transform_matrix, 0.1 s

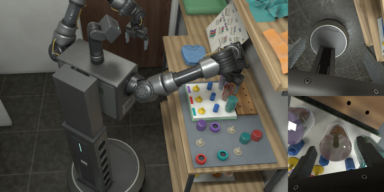R 504 -559 134, 0 0 -100, -29 -96 0, 76. L 387 -10 286, 0 0 -100, 0 -100 0, 110. Base. Camera -781 -737 1458, 56 32 -76, 52 -85 2
right matrix: 0.957 -0.291 0.003 0.504 -0.291 -0.957 0.000 -0.559 0.002 -0.001 -1.000 0.134; gripper: 0.076
left matrix: 1.000 0.000 -0.001 0.387 0.000 -1.000 0.000 -0.010 -0.001 0.000 -1.000 0.286; gripper: 0.110
base: 0.000 0.000 0.000

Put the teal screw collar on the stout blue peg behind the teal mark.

right matrix: 0.956 -0.295 0.002 0.491 -0.295 -0.956 0.000 -0.563 0.002 0.000 -1.000 0.173
left matrix: 1.000 0.000 -0.001 0.387 0.000 -1.000 -0.001 -0.009 -0.001 0.001 -1.000 0.286
